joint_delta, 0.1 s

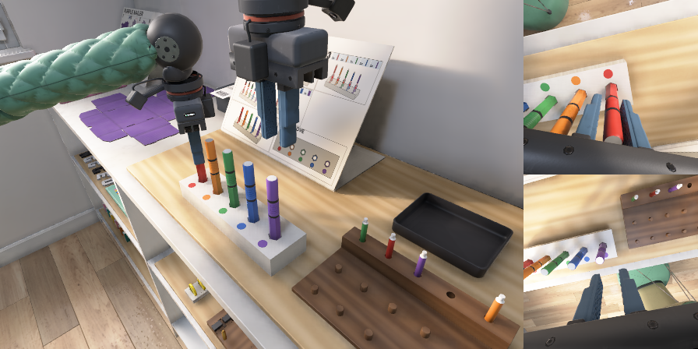R joints 112 19 -85 111 -66 94 -76, 567 119 250, 0 0 -100, -18 -98 0, 24. L joints 89 69 -75 124 97 -102 -161, 614 358 117, 0 0 -100, 59 81 0, 26. Torso joints 485. Camera 277 -103 435, 62 55 -56, 63 -78 -6

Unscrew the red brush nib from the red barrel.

L500500500499501500499487
